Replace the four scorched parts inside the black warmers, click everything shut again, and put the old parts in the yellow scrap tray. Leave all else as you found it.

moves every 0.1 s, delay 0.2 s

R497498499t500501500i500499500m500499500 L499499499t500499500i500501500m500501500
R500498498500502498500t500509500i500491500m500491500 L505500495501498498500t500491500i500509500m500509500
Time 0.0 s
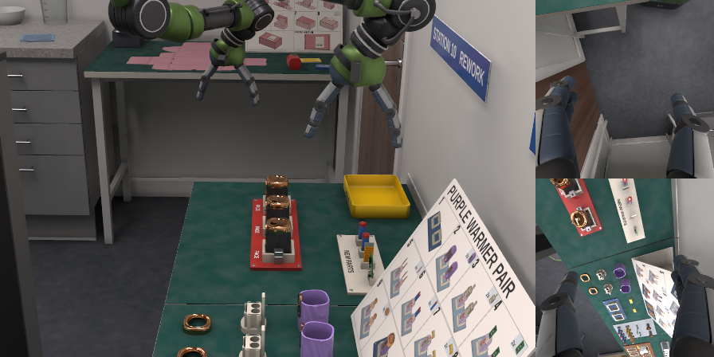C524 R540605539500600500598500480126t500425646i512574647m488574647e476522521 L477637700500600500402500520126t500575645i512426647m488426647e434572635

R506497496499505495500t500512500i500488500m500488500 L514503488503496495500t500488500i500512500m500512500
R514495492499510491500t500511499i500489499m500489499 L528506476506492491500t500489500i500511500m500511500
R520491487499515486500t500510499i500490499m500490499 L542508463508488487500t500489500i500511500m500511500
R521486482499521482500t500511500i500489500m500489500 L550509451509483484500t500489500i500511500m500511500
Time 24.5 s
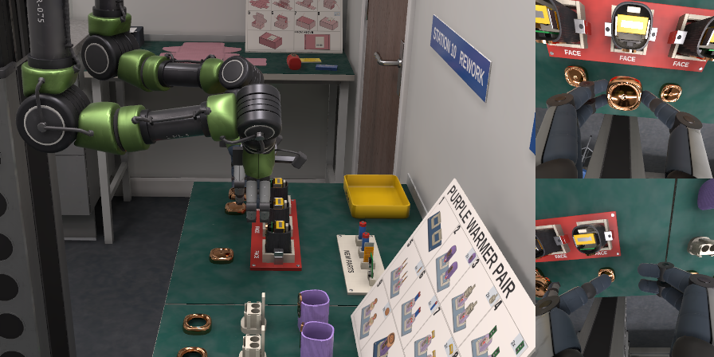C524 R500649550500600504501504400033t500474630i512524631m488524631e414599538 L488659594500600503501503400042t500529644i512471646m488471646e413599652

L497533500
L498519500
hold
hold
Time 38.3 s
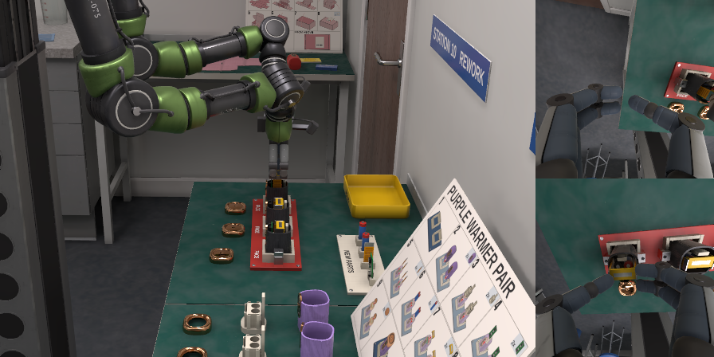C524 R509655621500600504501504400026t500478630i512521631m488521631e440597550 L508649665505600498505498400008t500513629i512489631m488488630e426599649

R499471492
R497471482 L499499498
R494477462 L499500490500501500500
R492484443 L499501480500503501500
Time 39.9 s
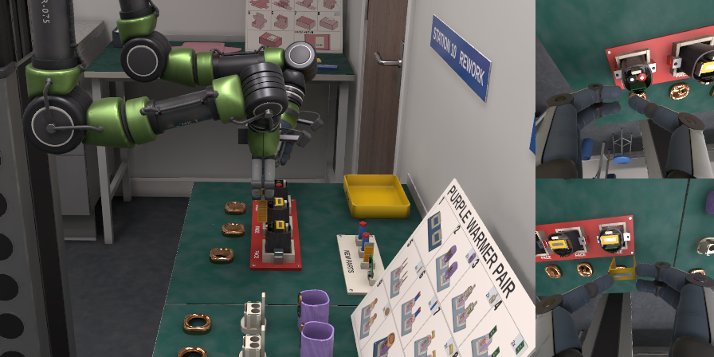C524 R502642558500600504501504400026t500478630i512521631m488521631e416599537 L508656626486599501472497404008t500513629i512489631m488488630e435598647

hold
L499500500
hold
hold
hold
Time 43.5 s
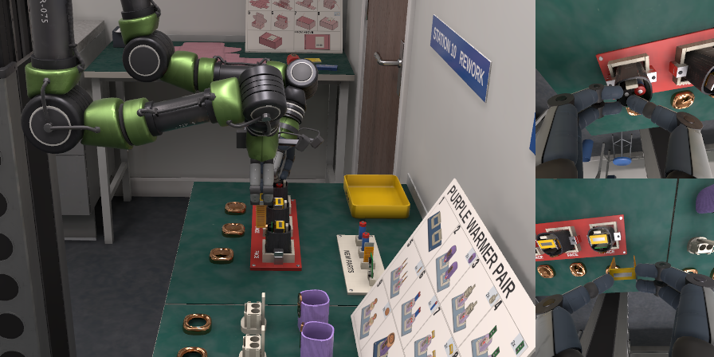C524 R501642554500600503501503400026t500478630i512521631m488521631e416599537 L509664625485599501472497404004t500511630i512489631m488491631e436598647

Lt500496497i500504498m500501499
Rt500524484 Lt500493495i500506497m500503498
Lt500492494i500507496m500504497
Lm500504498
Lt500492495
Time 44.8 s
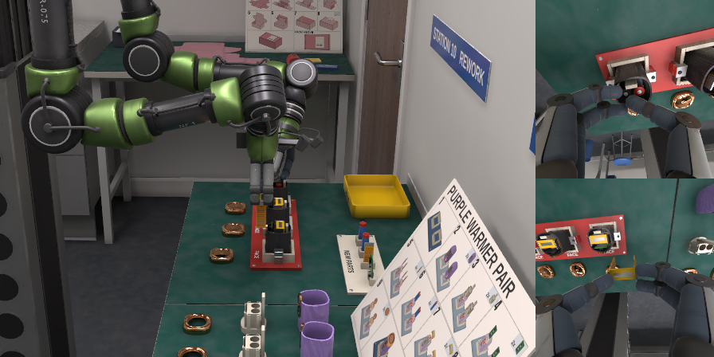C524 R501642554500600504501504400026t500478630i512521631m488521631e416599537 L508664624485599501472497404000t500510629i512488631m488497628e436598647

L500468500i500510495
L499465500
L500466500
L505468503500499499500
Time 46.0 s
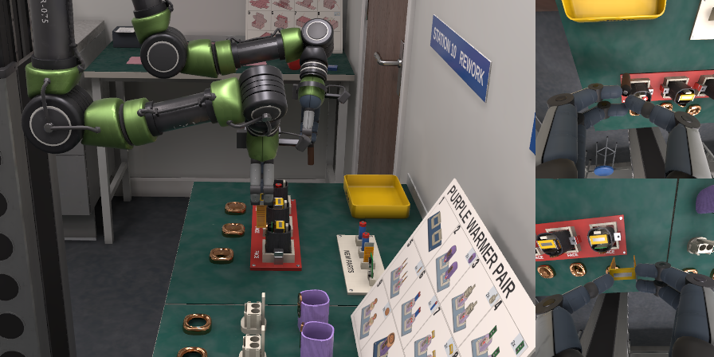C524 R502642554500600504501504400026t500478630i512521631m488521631e416599537 L528645634496600493492493401000t500509629i512488632m488498628e444596649

L556522531498477486500
L552524529499480488500
L548523527500483490500
L540520522500487492500
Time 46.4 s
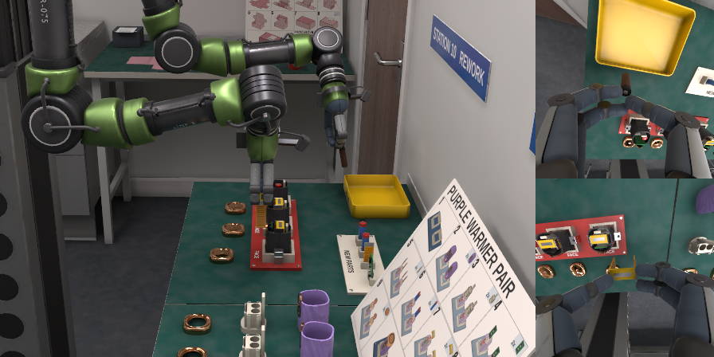C524 R501642554500600503501503400026t500478630i512521631m488521631e416599537 L546651644512599491516489402000t500509629i512489631m488498628e451594652

L531517517501491494500
L519511511
hold
hold
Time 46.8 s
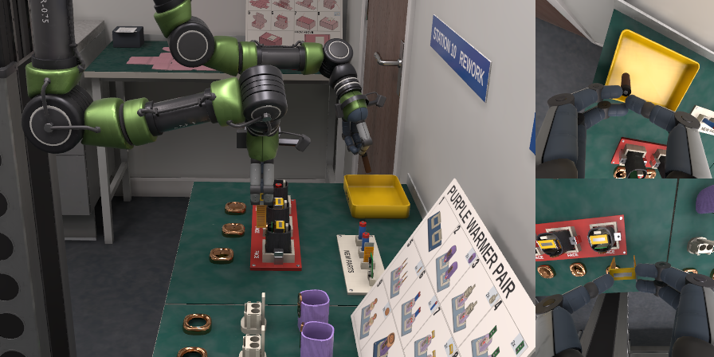C524 R502642554500600503501503400026t500478630i512521631m488521631e416599537 L559657651521598493528487405000t500509629i512489631m488498628e458591655

L501500500500499499500
Li500511493
hold
hold
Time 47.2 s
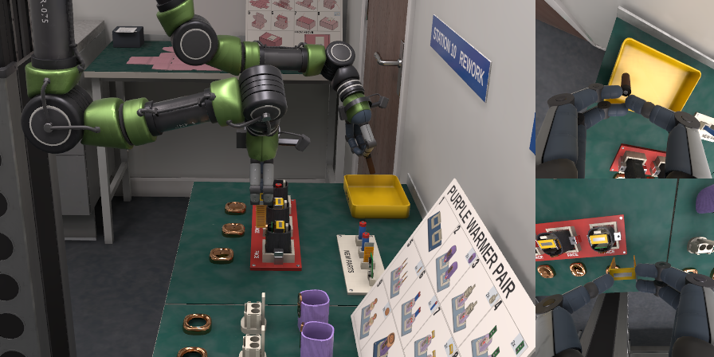C524 R501642554500600503501503400026t500478630i512521631m488521631e416599537 L561658652522597493529487405000t500509629i512489631m488498628e460591655

hold
Rm500481489
hold
hold
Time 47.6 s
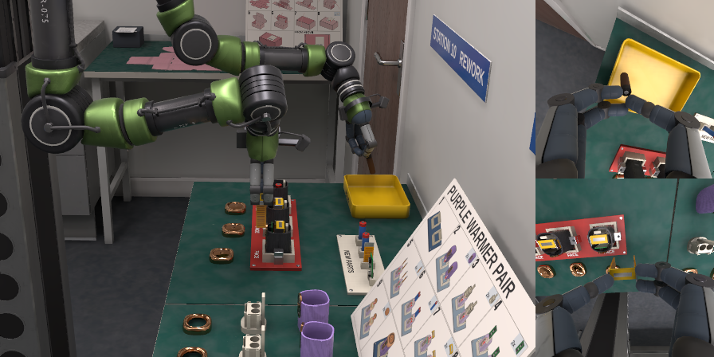C524 R501642554500600503501503400026t500478630i512521631m488521631e416599537 L561658652522597493530487405000t500510629i512489631m488498628e460591655

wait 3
L501506500
L502513500
L502520500
L501524499
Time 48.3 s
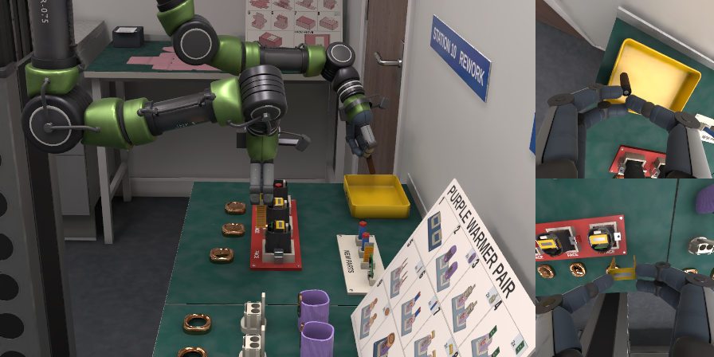C524 R501642554500600503501503400026t500478630i512521631m488521631e416599537 L562659652522597493530487405000t500510630i512489631m488498628e460591655

L500523499
L500518500
L499511500
hold
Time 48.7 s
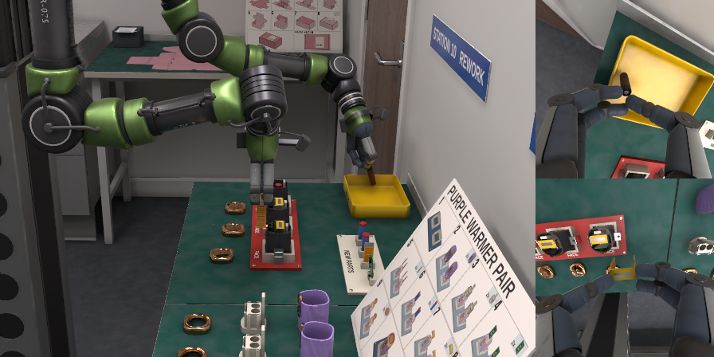C524 R502642554500600503501503400026t500478630i512521631m488521631e416599537 L562667652522597493530487405000t500510630i512489631m488498628e463589656

hold
hold
hold
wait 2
Lt500495498i500508496
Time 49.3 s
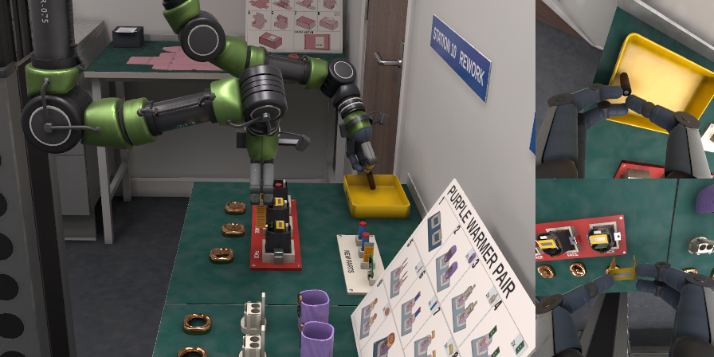C524 R501642554500600503501503400026t500478630i512521631m488521631e416599537 L562669652522597493530487405000t500510630i512489631m488498628e464589656

Lt500499499i500502499
Lt500501500i500499500m500499500
Lt500503500i500497500m500497500
Lt500504500i500496500m500496500
Lt500507500i500493500m500488501
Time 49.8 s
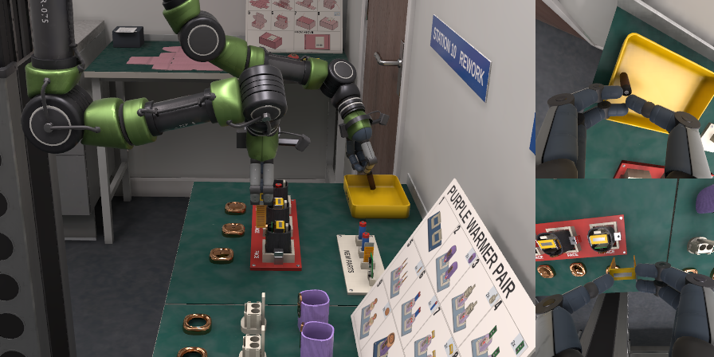C524 R501642554500600503501503400026t500478630i512521631m488521631e416599537 L562669652522597493530487405000t500510630i512489631m488497628e464589656

Li500496500m500489502
Lt500504500m500491502
hold
Lm500497501
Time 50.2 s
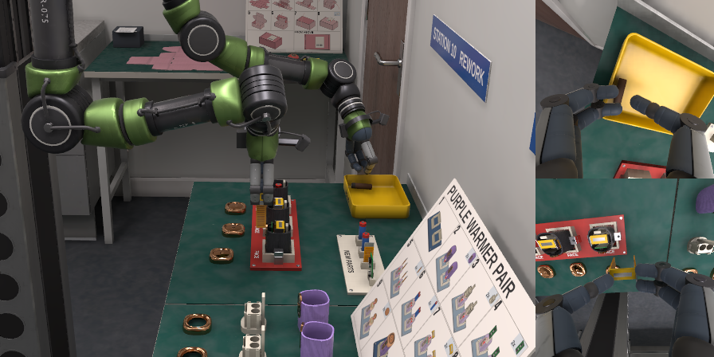C524 R501642554500600503501503400026t500478630i512521631m488521631e416599537 L562669652522597493530487405014t500516630i512483631m488488629e464589656

hold
hold
L499496500
L499487499
L498477493
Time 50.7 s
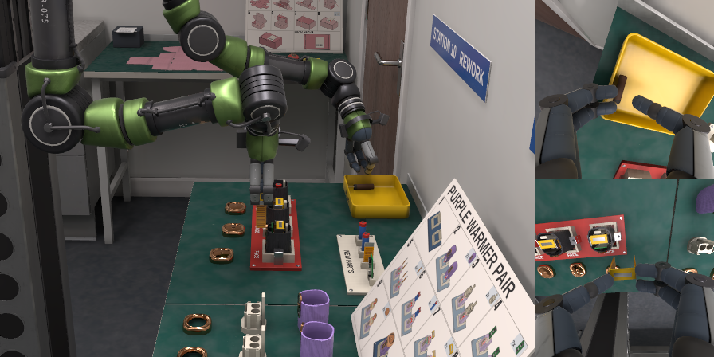C524 R501642554500600503501503400026t500478630i512521631m488521631e416599537 L562669652522597493530487405018t500518630i512483631m488483630e464589656

L497471476501498501500
L494470456501496503500
L492477438502493505500
L491486427502491507500
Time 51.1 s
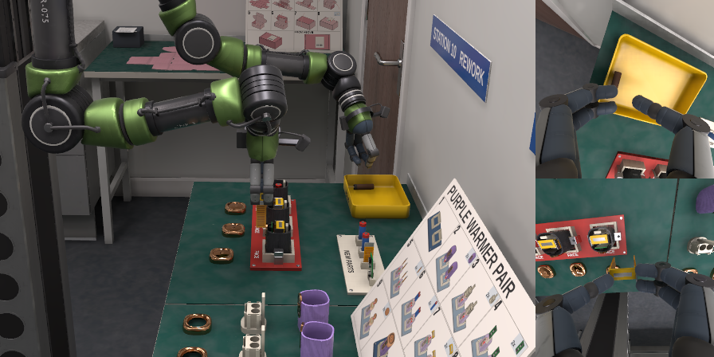C524 R501642554500600503501503400026t500478630i512521631m488521631e416599537 L562662648522597494531487406018t500518630i512483631m488483630e462590655

R499500500 L490493421502490508500
L490496419502489509500
L490497418502488509500
L490498419502488509500
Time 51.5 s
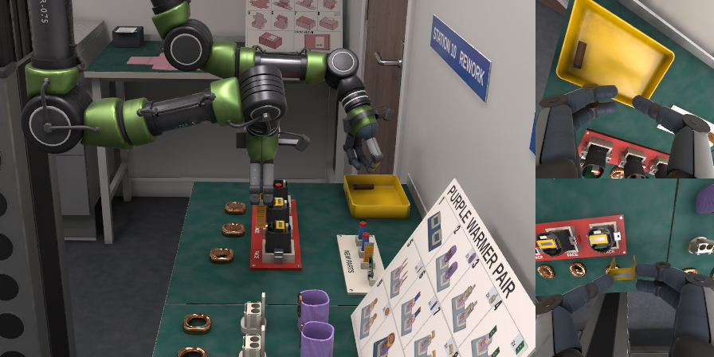C524 R501642554500600503501503400026t500478630i512521631m488521631e416599537 L559658626514599498540493409018t500518630i512483631m488483630e458592647

L490499420501488509500
L490500424501490508500
R499499500 L491502431500492507500
L492504442500494505500
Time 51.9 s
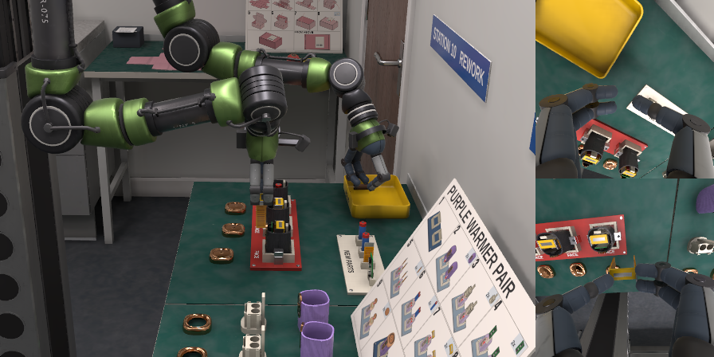C524 R501642554500600503501503400026t500478630i512521631m488521631e416599537 L556658600504600502552500415018t500518630i512483631m488483630e461590638

L493508459500496503500
L495510473
hold
L498504494500499500500
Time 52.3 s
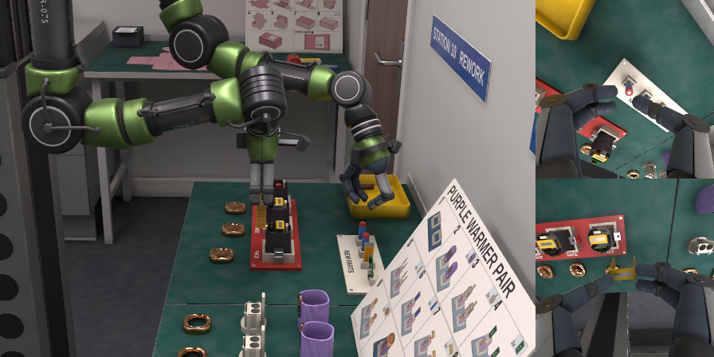C524 R501642554500600504501504400026t500478630i512521631m488521631e416599537 L554660583498600503557504418018t500518630i512483631m488483630e466586629

hold
hold
hold
hold
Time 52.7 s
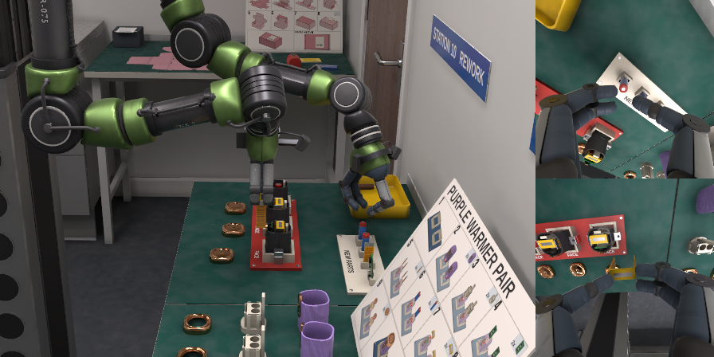C524 R501642554500600504501504400026t500478630i512521631m488521631e416599537 L553661580498600503558504419018t500518630i512483631m488483630e467585627

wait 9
L498506501
L498512501
L498518501
L499520501
L499519501
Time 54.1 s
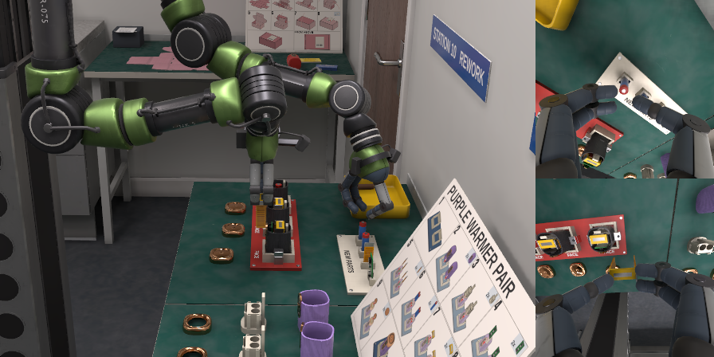C524 R501642554500600504501504400026t500478630i512521631m488521631e416599537 L553664580498600503558504419018t500518630i512483631m488483630e467585627

L499515501
hold
L499504500
hold
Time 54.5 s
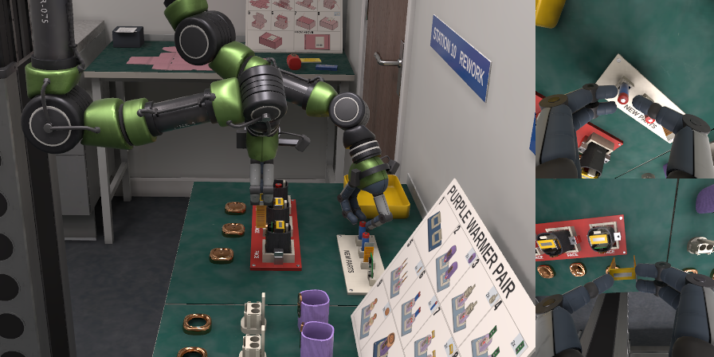C524 R501642554500600504501504400026t500478630i512521631m488521631e416599537 L553670581498600503558504419018t500518630i512483631m488483630e469583626

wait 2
L499499501
hold
Lt500498500i500502500m500501501
Lt500495500i500505500m500505501
Lt500495500i500505500m500505500
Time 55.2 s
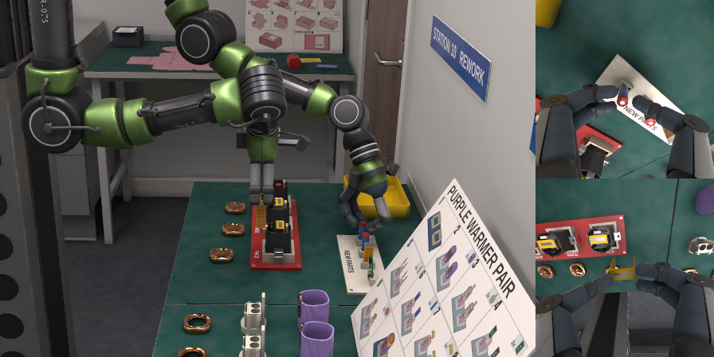C524 R501642554500600504501504400026t500478630i512521631m488521631e416599537 L553670580498600503558504419018t500518630i512483631m488483630e470583626

Lt500495500i500505500m500506500
Lt500495500i500505500m500506500
Lt500495500i500505500m500505500
Lt500499499i500501499m500501499
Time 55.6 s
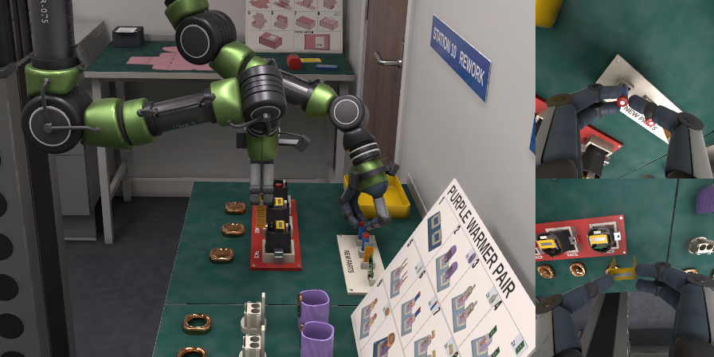C524 R501642554500600504501504400026t500478630i512521631m488521631e416599537 L553670581498600503558504419007t500512630i512489631m488489631e470583626

Lt500497498i500501499m500502498
Lt500495496i500503498m500504497
hold
Lt500495497i500504498m500505498
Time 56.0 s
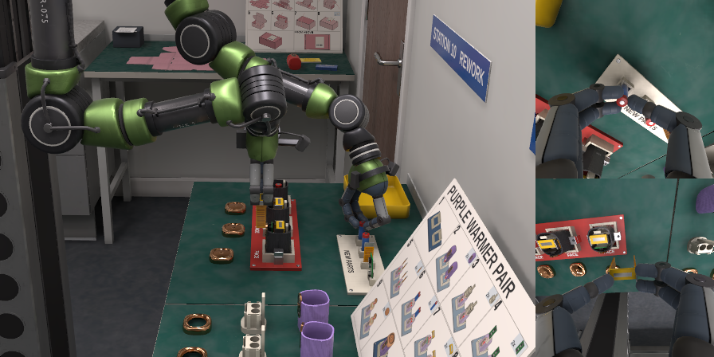C524 R501642554500600504501504400026t500478630i512521631m488521631e416599537 L553670581498600503558504419004t500511630i512490631m488490631e470583626

hold
hold
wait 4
Ri500480489
hold
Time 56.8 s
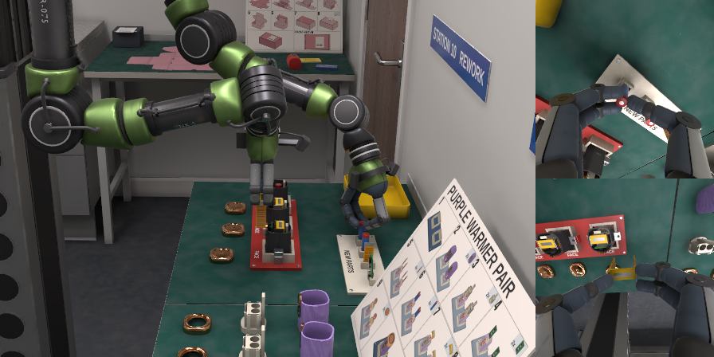C524 R501642554500600504501504400026t500478630i512521631m488521631e416599537 L553670581498600503558504419003t500510629i512491631m488490631e470583626

L499494500
L499487500
L498475501
L497463502499501500500
L490453509500503500500
L480447519500506500500
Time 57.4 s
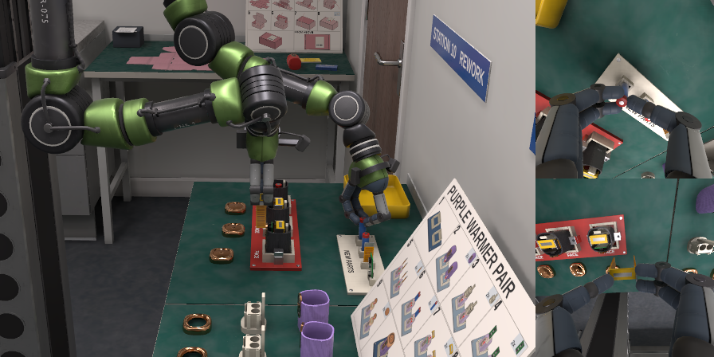C524 R501642554500600504501504400026t500478630i512521631m488521631e416599537 L553667580498600503558504419003t500510629i512491631m488490631e468584626

L468454531500511500500
L457466542500515500500
L449481548500520500500
L446491552500523500500
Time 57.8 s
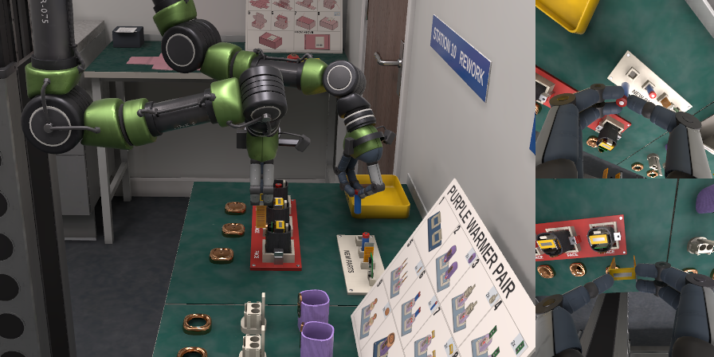C524 R501642554500600504501504400026t500478630i512521631m488521631e416599537 L549652585499600503554503416003t500510629i512491631m488490631e460590631

L445496552499525501500
L445499552499525501500
L448500549499523501500
L451501545500521501500
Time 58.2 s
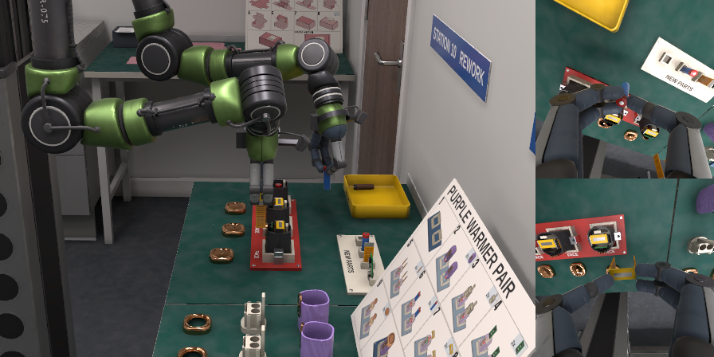C524 R501642554500600504501504400026t500478630i512521631m488521631e416599537 L533648600500600503533503406003t500510629i512491631m488490631e444596641

L457502540500517500500
L463504534500513500500
L472507526500509501500
L480509517
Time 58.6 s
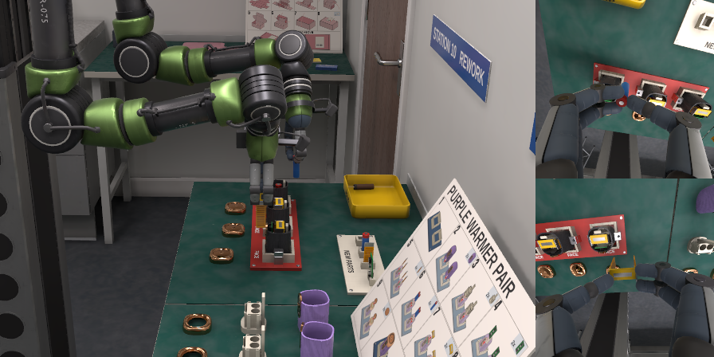C524 R501642554500600504501504400026t500478630i512521631m488521631e416599537 L517648615500600502511502401003t500510629i512491631m488490631e431599646

L489509510
hold
hold
hold
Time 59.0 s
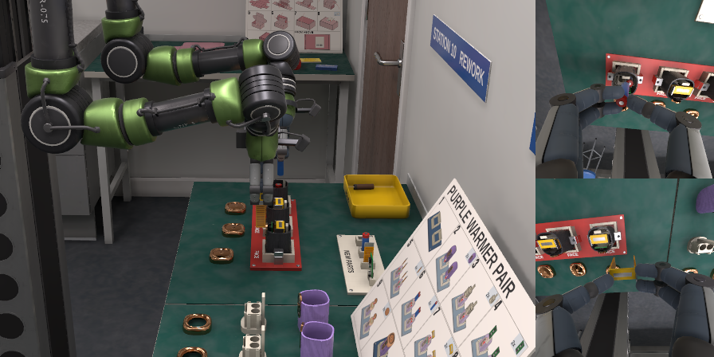C524 R501642554500600504501504400026t500478630i512521631m488521631e416599537 L510650622500600502503502400003t500510629i512491631m488490631e424599647

hold
Rt500524485
hold
hold
Rt500524484
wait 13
L497502500502500495500
L495506500505500490500
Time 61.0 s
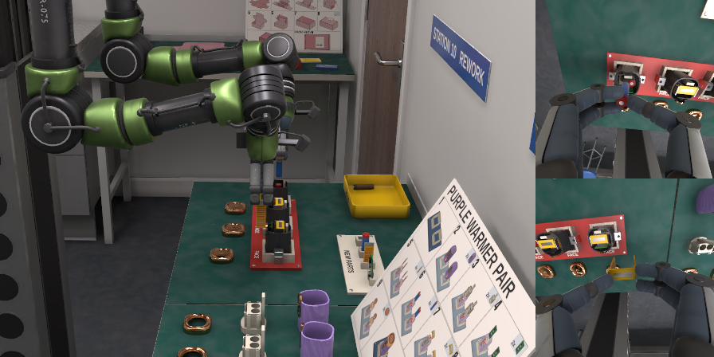C524 R501642554500600503501503400026t500478630i512521631m488521631e416599537 L510651623499600502503502400003t500510629i512491631m488490631e424599647

L493510500507500487500
L493512501508500486500
L495514501
L497515500503500494500
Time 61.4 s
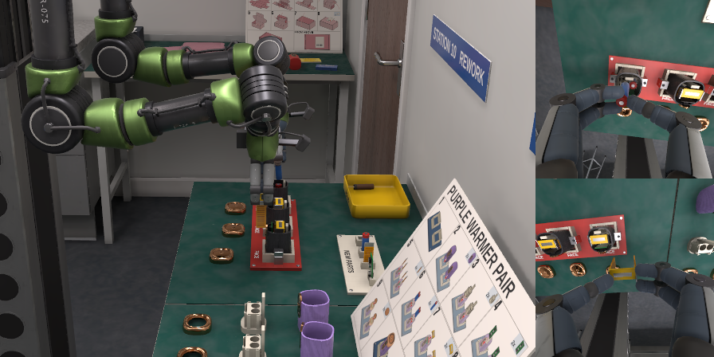C524 R501642554500600503501503400026t500478630i512521631m488521631e416599537 L509653623509599507503507400003t500510629i512491631m488490631e419599648

L498514500
L499512500
L499509500
L499506500
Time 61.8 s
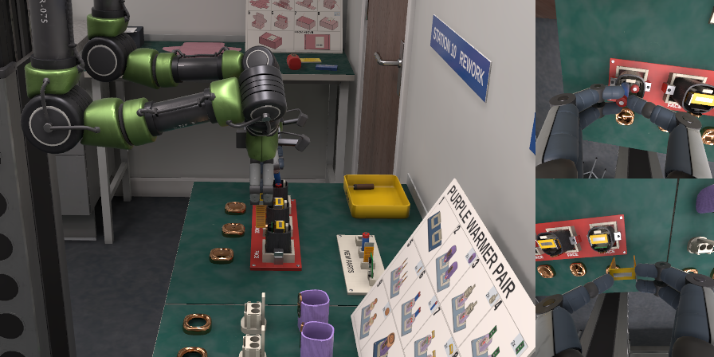C524 R501642554500600503501503400026t500478630i512521631m488521631e416599537 L508658623516598511504510401003t500510629i512491631m488490631e414599649

L498503500
L498502500500500502500
L500501500500500506500
L503501500499500511500
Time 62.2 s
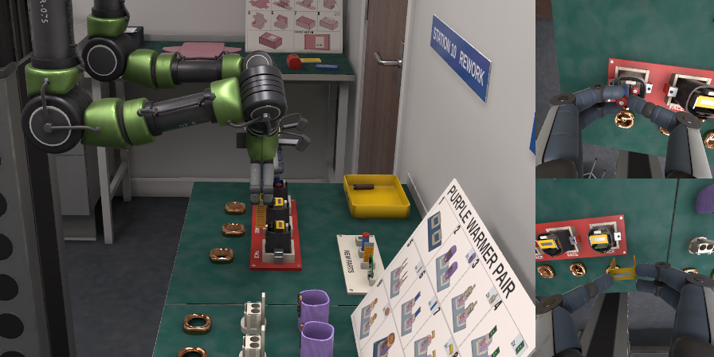C524 R501642554500600503501503400026t500478630i512521631m488521631e416599537 L508660623516598511504510401003t500510629i512491631m488490631e414599649

L505501500499500513500
L505501500499500513500
L503500501500500509500
hold
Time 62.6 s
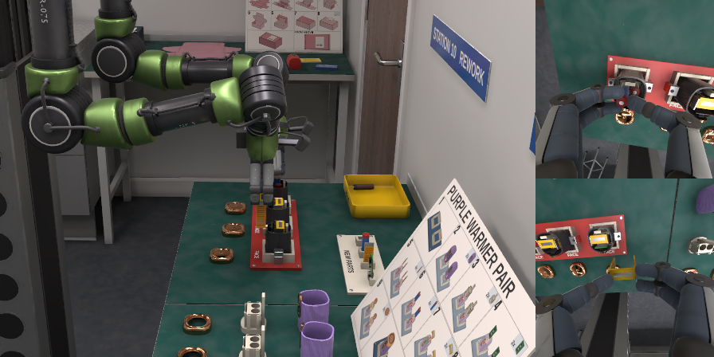C524 R501642554500600503501503400026t500478630i512521631m488521631e416599537 L509660623505599510503510401003t500510629i512491631m488490631e419599648

hold
L499499500500500501500
hold
hold
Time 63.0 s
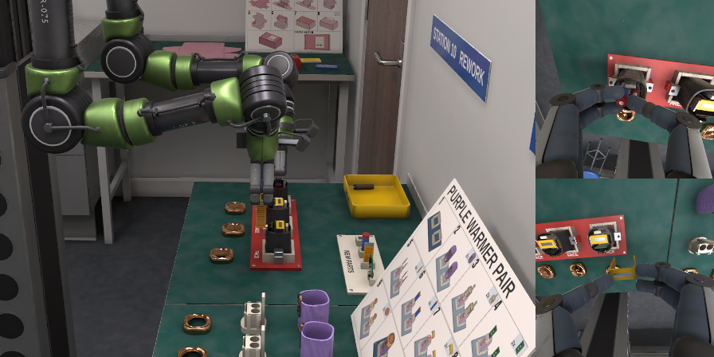C524 R501642554500600503501503400026t500478630i512521631m488521631e416599537 L510661623499599510502510401003t500510629i512491631m488490631e424599647

hold
hold
hold
L499502500
L499504500
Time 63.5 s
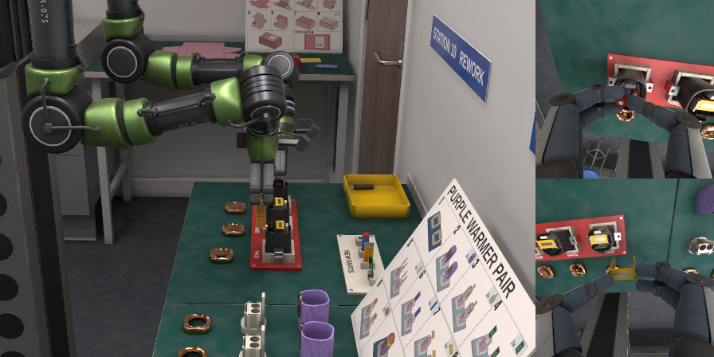C524 R501642554500600504501504400026t500478630i512521631m488521631e416599537 L510661623498599510502510401003t500510629i512491631m488490631e425599647

L499506500
L500505500
L499504500
hold
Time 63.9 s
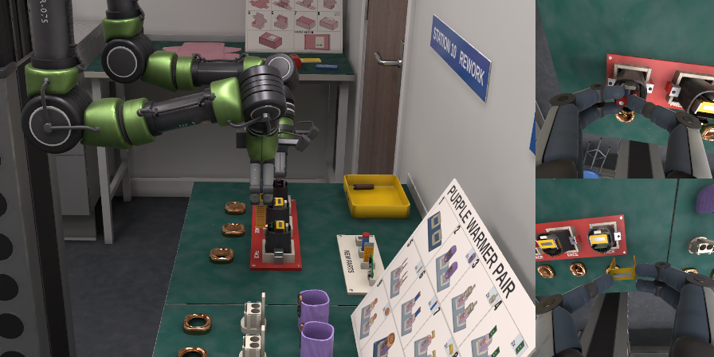C524 R501642554500600503501503400026t500478630i512521631m488521631e416599537 L510662623498599510502510401003t500510629i512491631m488490631e425599647

L499500500
hold
hold
hold
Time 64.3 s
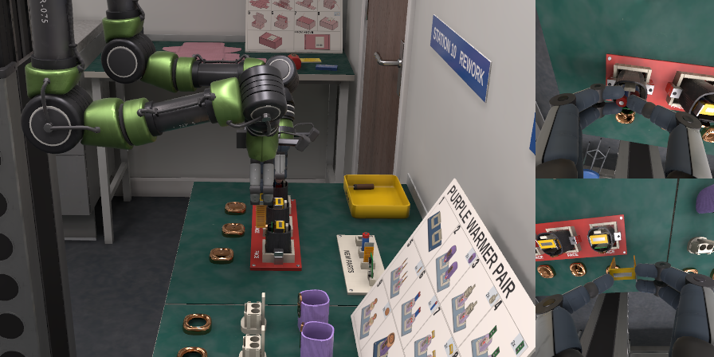C524 R501642554500600504501504400026t500478630i512521631m488521631e416599537 L510663623498599510502510401003t500510629i512491631m488490631e425599647

hold
Lm500504498
Lt500499499i500500499m500501499
Lt500504500i500496500m500497499
Lt500507500i500494500m500494499
Li500494501m500494500
Li500496500
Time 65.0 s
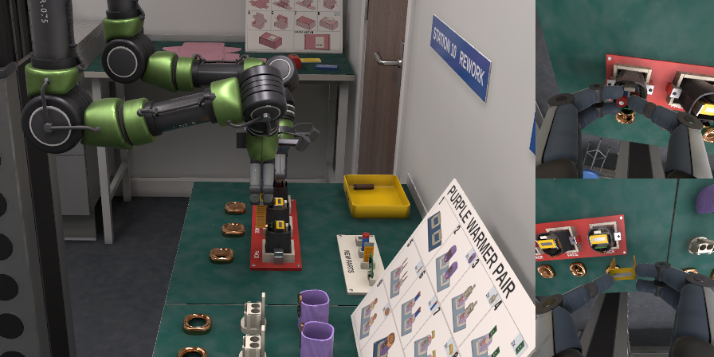C524 R501642554500600503501503400026t500478630i512521631m488521631e416599537 L510663623498599510502510401007t500512629i512489630m488489630e425599647

Lm500498500
hold
R499500503 L499497500
R500500512 L499489500
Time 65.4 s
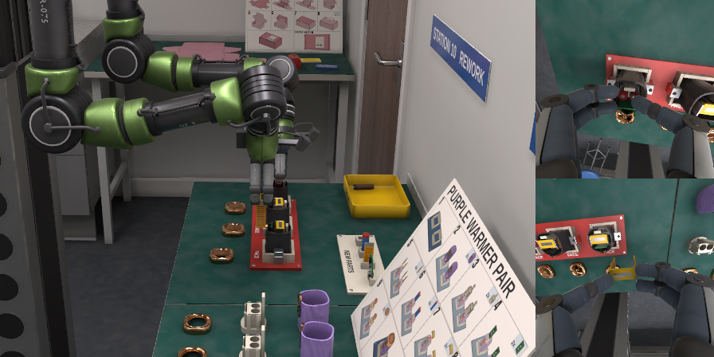C524 R501642554500600503501503400026t500478630i512521631m488521631e416599537 L510663623498599510502510401016t500517629i512484631m488484630e425599647

R502501526 L499480504
R504501544 L498474519499499499500
R506502559 L498473538497499498500
R507503572500499500500 L497478556495499498500
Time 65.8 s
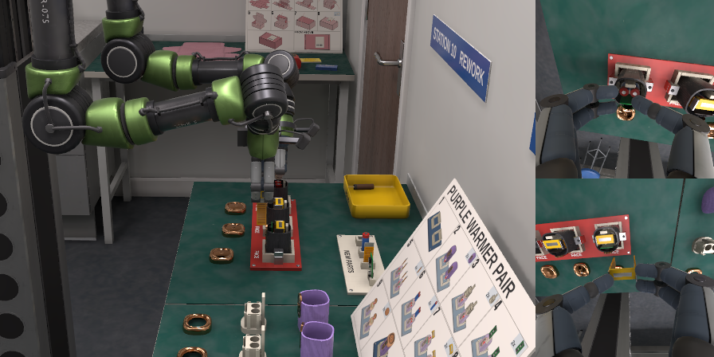C524 R502643560500600503501503400026t500478630i512521631m488521631e417599537 L510658624499600510502510401017t500517629i512484630m488484630e424599647

R508504579 L497483568494499497500
R508504583 L496488572494499497500
R509504584501499499500 L496491570494499497500
R508503583 L496492562495499497500
